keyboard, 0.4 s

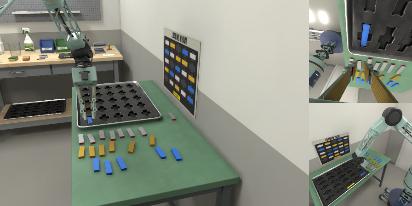R -324 568 1180, 16 82 -55, 96 -1 27, 26. Base. Camera 651, 0 39 92, 100 0 0

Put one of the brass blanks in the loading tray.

> d23 s85 e1
